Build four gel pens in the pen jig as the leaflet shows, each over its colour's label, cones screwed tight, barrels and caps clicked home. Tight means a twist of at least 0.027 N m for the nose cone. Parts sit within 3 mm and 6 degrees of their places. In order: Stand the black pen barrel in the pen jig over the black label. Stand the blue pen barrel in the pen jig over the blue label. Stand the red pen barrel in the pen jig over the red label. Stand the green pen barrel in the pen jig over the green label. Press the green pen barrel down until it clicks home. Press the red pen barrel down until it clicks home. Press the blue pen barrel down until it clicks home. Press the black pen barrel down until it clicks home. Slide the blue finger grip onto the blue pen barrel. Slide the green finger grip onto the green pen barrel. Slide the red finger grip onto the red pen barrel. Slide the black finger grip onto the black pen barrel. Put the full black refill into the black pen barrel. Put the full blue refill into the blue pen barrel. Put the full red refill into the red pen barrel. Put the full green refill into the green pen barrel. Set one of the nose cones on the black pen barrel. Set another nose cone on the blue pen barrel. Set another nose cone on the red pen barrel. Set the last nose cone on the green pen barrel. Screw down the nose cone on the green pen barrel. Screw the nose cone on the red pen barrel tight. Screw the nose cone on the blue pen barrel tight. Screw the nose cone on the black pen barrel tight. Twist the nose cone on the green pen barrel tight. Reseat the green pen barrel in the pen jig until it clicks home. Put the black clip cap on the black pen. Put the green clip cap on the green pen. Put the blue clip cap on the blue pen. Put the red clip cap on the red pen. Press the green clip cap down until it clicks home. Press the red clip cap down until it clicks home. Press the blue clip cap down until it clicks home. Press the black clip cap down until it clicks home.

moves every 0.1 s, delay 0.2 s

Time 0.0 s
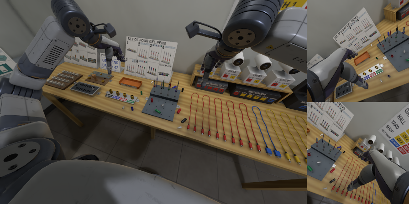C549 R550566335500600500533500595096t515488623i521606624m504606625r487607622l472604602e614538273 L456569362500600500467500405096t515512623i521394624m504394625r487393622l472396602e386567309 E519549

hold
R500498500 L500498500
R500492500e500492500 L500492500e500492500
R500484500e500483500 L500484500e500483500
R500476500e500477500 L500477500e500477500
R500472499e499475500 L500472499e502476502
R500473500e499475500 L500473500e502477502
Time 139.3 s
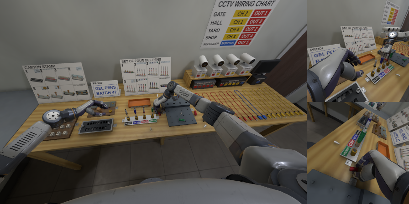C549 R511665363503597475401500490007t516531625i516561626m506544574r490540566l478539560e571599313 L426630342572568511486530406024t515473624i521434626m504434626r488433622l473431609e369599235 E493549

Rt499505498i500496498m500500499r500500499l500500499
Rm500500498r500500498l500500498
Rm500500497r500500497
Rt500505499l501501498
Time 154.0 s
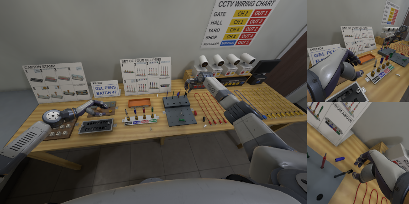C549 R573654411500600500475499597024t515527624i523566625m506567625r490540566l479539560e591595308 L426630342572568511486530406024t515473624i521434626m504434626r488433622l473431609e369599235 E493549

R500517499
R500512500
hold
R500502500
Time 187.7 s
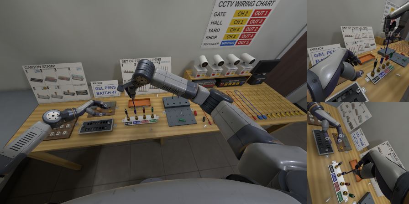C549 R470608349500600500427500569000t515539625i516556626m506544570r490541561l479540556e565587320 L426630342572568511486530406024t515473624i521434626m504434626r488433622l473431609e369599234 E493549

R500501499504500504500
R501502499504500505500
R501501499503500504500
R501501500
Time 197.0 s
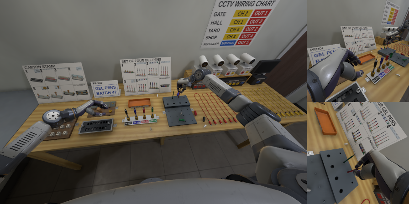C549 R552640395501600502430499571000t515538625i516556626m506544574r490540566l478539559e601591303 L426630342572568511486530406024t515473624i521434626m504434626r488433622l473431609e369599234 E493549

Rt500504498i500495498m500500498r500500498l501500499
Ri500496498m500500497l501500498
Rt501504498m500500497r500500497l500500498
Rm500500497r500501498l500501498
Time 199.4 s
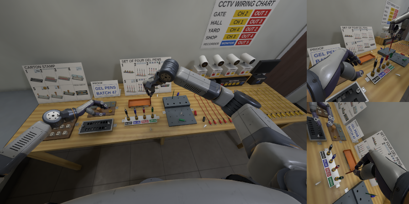C549 R490610355501600501427500569000t515538624i516554625m506544569r490541562l479540556e584585315 L426630342572568511486530406024t515473624i521434626m504434626r488433622l473431609e369599234 E493549

R489496492
hold
R500500500
hold
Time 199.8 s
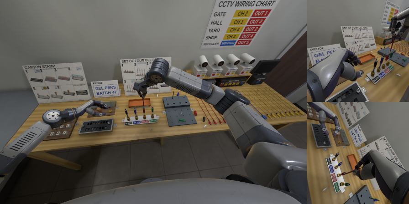C549 R484608350501600500427501568000t515538624i516554625m506544569r490541562l479540556e579585317 L426630342572568511486530406024t515473624i521434626m504434626r488433622l473431609e369599234 E493549

hold
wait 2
R500501499502500501500
R500502498504500502500
R500502498505500502500
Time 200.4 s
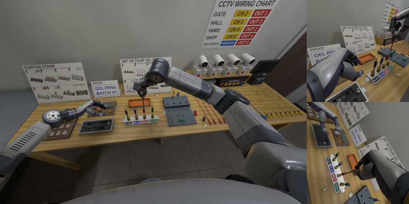C549 R484608350501600500427500568000t515538624i516554625m506544569r490541562l479540556e579585317 L426630342572568511486530406024t515473624i521434626m504434626r488433622l473431609e369599234 E493549

R500502499
R500501499502500501500
hold
hold
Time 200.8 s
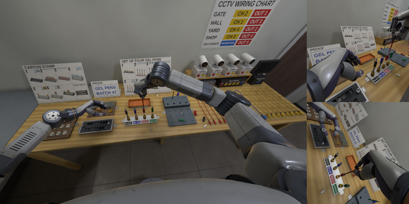C549 R484608350498600505427495568000t515538624i516554625m506544569r490541562l479540556e580587316 L426630342572568511486530406024t515473624i521434626m504434626r488433622l473431609e369599234 E493549

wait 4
R500501500499500500500
R500502500
R500504501
R500505500
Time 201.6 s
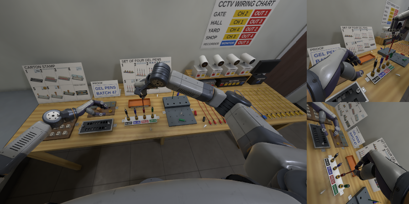C549 R484609350498600505427495568000t515538624i516554625m506544569r490541562l479540556e580587316 L426630342572568511486530406024t515473624i521434626m504434626r488433622l473431609e369599234 E493549

R500505500
R500504500
hold
hold
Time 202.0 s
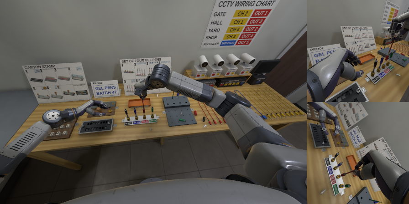C549 R484610350498600505427495568000t515538624i516554625m506544569r490541562l479540556e581588315 L426630342572568511486530406024t515473624i521434626m504434626r488433622l473431609e369599234 E493549

hold
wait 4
R500513500
R500525500
R500533499
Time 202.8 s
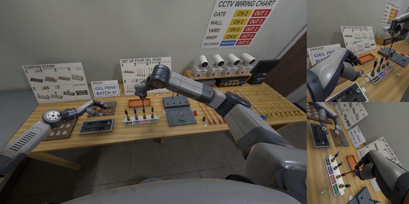C549 R484611350498600505427495568000t515538624i516554625m506544569r490541562l479540556e581588315 L426630342572568511486530406024t515473624i521434626m504434626r488433622l473431609e369599234 E493549

R500531500
R500531500
R500529500
R500524500e502508495
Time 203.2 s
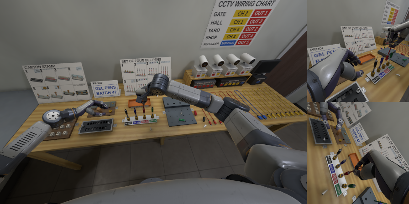C549 R483622350498600505427495568000t515538624i516554625m506544569r490541562l479540556e581594312 L426630342572568511486530406024t515473624i521434626m504434626r488433622l473431609e369599234 E493549

R500516500
R500509500
hold
hold
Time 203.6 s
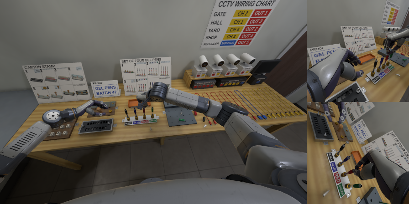C549 R483632350498600505427495568000t515538624i516554625m506544569r490541562l479540556e582597310 L426630342572568511486530406024t515473624i521434626m504434626r488433622l473431609e369599234 E493549

hold
Rt500502500i500498500
Rt500499500i500499500
Rt500498500i500502500
Rt500496500i499504500
Rt500494500i499508500m500500501r500500501l500500501
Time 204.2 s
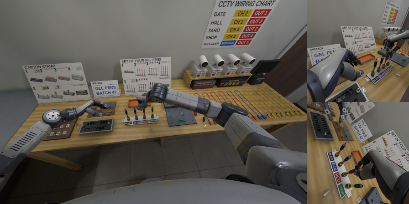C549 R483633350498600505427495568000t515537624i516554626m506544569r490541562l479540556e582598310 L426630342572568511486530406024t515473624i521434626m504434626r488433622l473431609e369599234 E493549

Rt500496500m500500502r500500502l500500502
Rm500500502l500499502
Rm500500502r500500502l500499502
Rm500500502
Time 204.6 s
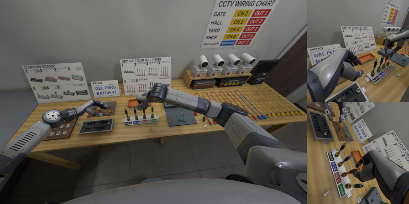C549 R483633350498600505427495568006t515532624i515561626m506544571r490541564l478540558e582598310 L426630342572568511486530406024t515473624i521434626m504434626r488433622l473431609e369599234 E493549

Rm500500502r500499501
hold
Rr500500501
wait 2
R500483500
R502467501
R512465510
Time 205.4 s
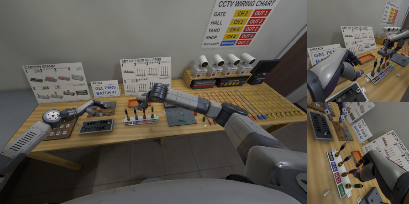C549 R483632350498600505427495568007t515532624i515562626m507544574r490540566l478539559e582598310 L426630342572568511486530406024t515473624i521434626m504434626r488433622l473431609e369599234 E493549

R525477519499501499500
R538492530
R543502534
R546508537499501500500
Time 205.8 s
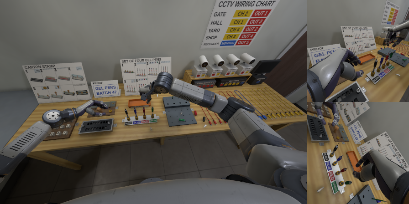C549 R490620355498600505428496569007t515532624i515562626m507544574r490540566l478539559e585592312 L426630342572568511486530406024t515473624i521434626m504434626r488433622l473431609e369599235 E493549

R545508536498501500500
R545508536498501499500e518490494
R545509536499501499500
R546508537499502499500
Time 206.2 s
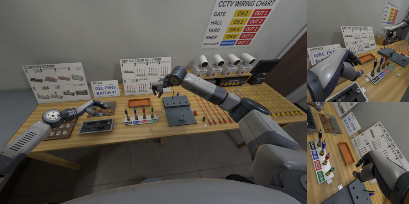C549 R511624371499600502428498570007t515532624i515562626m507544574r490540566l478539559e596588308 L426630342572568511486530406024t515473624i521434626m504434626r488433622l473431609e369599234 E493549

R546508537
R544507536499501500500
R542508534
R533506526
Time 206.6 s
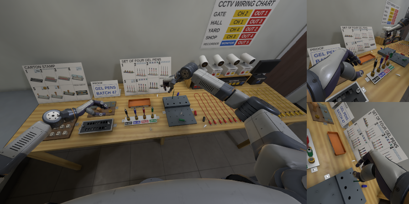C549 R527627384500600501429499571007t515532624i515562626m507544574r490540566l478539559e599586307 L426630342572568511486530406024t515473624i521434626m504434626r488433622l473431609e369599234 E493549

R523504518500501499500
R511502509
hold
R500500500500500500500
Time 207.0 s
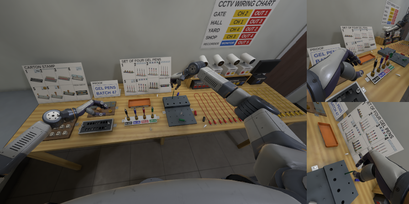C549 R540629394500600500430500572007t515532624i515562626m507544574r490540566l478539559e598585308 L426630342572568511486530406024t515473624i521434626m504434626r488433622l473431609e369599234 E493549

hold
hold
hold
hold
R500509499
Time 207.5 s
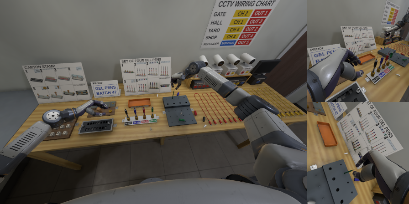C549 R540629394500600500430500572007t515532624i515562626m507544574r490540566l478539559e598586308 L426630342572568511486530406024t515473624i521434626m504434626r488433622l473431609e369599234 E493549

R500518499
R500524500
R500521501
R500517500
R500512500501500500500
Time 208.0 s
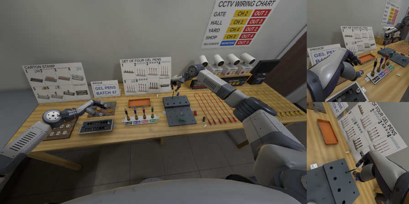C549 R540635394500600500430500572007t515532624i515562626m507544574r490540566l478539559e598588307 L426630342572568511486530406024t515473624i521434626m504434626r488433622l473431609e369599234 E493549

hold
R500503500
R500500500
hold
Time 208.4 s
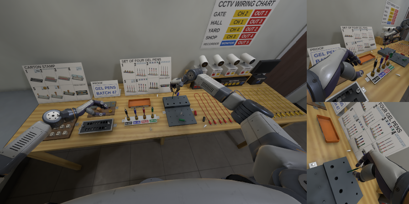C549 R540640394500600501430500571007t515532624i515562626m507544574r490540566l478539559e597590307 L426630342572568511486530406024t515473624i521434626m504434626r488433622l473431609e369599234 E493549

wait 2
Rt500505500i501493500
hold
Ri501493499
Rt500504500i501493499
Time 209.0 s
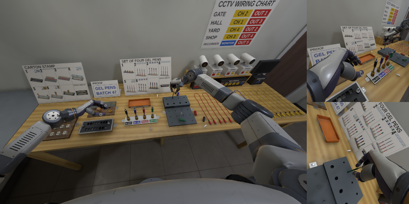C549 R540640394500600501430500571002t515534624i516559626m507544574r490540566l478539559e597590306 L426630342572568511486530406024t515473624i521434626m504434626r488433622l473431609e369599234 E493549

Rt500504500
Rt500502499i500498499
Rt500503498i500497498m500500498r500500498l501500499
Rm500500497r500500497l501500498
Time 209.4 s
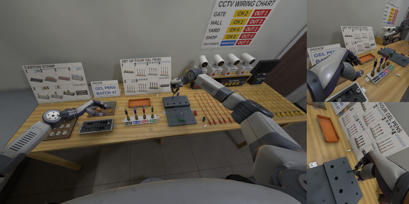C549 R540640394500600501430499571000t515537625i516554626m506544574r490540566l478539559e597590306 L426630342572568511486530406024t515473624i521434626m504434626r488433622l473431609e369599234 E493549

Rt501505499i501495499m500500497
Rm500500498r500500497l500501498
hold
hold
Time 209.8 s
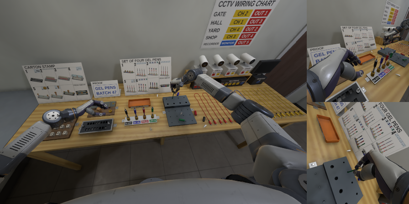C549 R540640394500600501430500571000t515537624i516554625m507544571r490540564l479539557e597590306 L426630342572568511486530406024t515473624i521434626m504434626r488433622l473431609e369599234 E493549

hold
R500485500
R498469500e505485504
R492457500
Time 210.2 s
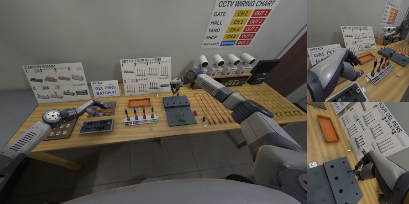C549 R540640394500600501430500571000t515537624i517554626m507544570r490540562l479540556e597590306 L426630342572568511486530406024t515473624i521434626m504434626r488433622l473431609e369599234 E493549

R484457499
R477455499
R473456498499499500500
R469461492
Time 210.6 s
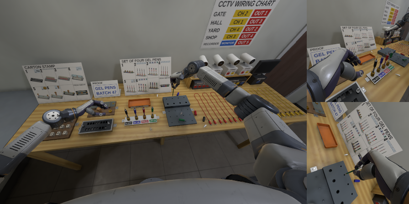C549 R537625394500600501430499572000t515537624i517554626m507544570r490540562l479540556e598584309 L426630342572568511486530406024t515473624i521434626m504434626r488433622l473431609e369599235 E493549

R465467484500499500500
R463478475500499500500
R463489469500498500500e496497503
R464497463e498500501
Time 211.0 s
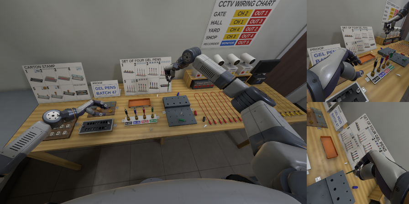C549 R523608390500600501429500571000t515537624i517554626m507544570r490540562l479540556e593578314 L426630342572568511486530406024t515473624i521434626m504434626r488433622l473431609e369599234 E493549

R467500460500498500500
R471502457
R474502455
R478502455
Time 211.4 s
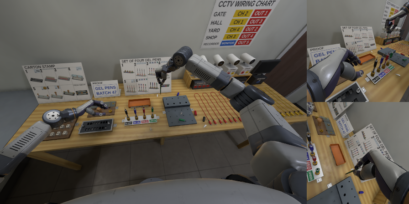C549 R510606377500600501428500569000t515537624i517554626m507544570r490540562l479540556e592579314 L426630342572568511486530406024t515473624i521434626m504434626r488433622l473431609e369599234 E493549

R482502457
R487503465499499500500
R491502477
R495501489
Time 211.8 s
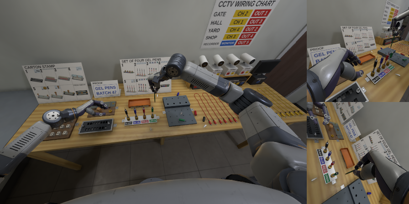C549 R500607359500600501428499569000t515537624i517554626m507544570r490540562l479540556e593581313 L426630342572568511486530406024t515473624i521434626m504434626r488433622l473431609e369599234 E493549

R498500496
hold
hold
hold
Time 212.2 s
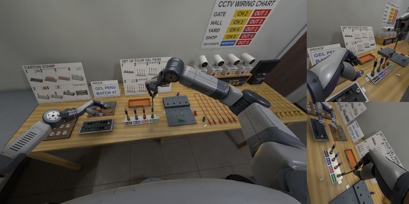C549 R498608352500600500427500568000t515537624i517554626m507544570r490540562l479540556e592582313 L426630342572568511486530406024t515473624i521434626m504434626r488433622l473431609e369599234 E493549

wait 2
R501501500502500502500
R501502500503500504500
R501502499502500504500
R501501500
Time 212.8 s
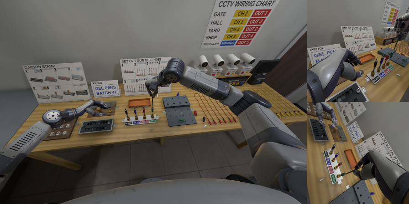C549 R498608352498600502427497568000t515537624i517554626m507544570r490540562l479540556e594583311 L426630342572568511486530406024t515473624i521434626m504434626r488433622l473431609e369599234 E493549

hold
hold
hold
hold
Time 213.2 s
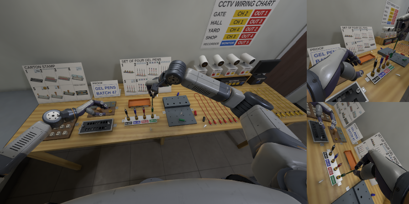C549 R498608352496600503427495568000t515537624i517554626m507544570r490540562l479540556e594584311 L426630342572568511486530406024t515473624i521434626m504434626r488433622l473431609e369599234 E493549

hold
R500501499501500500500
R500502499
R500504499501500500500
R500504500
R500505500
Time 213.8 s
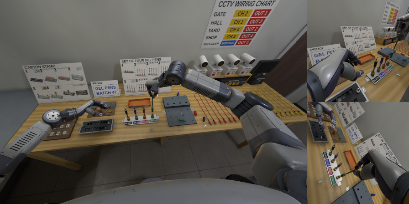C549 R498609352496600504427494568000t515537624i517554626m507544570r490540562l479540556e595584310 L426630342572568511486530406024t515473624i521434626m504434626r488433622l473431609e369599234 E493549

R500505500
hold
hold
hold
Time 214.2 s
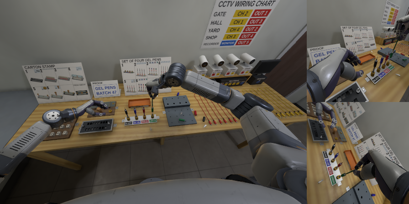C549 R498610352496600504427494568000t515537624i517554626m507544570r490540562l479540556e595585310 L426630342572568511486530406024t515473624i521434626m504434626r488433622l473431609e369599234 E493549

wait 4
R500512500
R500524500e503508495
R500532500
R500531500
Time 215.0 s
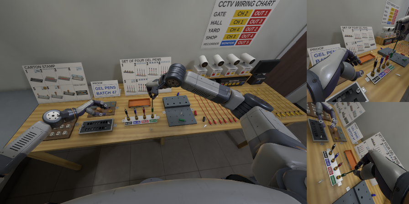C549 R498612352496600504427494568000t515537624i517554626m507544570r490540562l479540556e595586310 L426630342572568511486530406024t515473624i521434626m504434626r488433622l473431609e369599234 E493549

R500532500
R500530500
R500524500
R500516500
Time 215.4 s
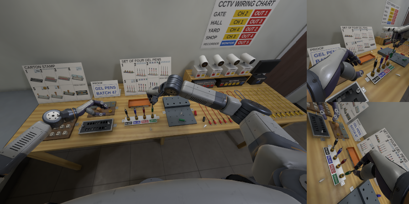C549 R498626352496600504427494568000t515537624i517554626m507544570r490540562l479540556e596592306 L426630342572568511486530406024t515473624i521434626m504434626r488433622l473431609e369599234 E493549

R500508500
hold
R500500500
hold
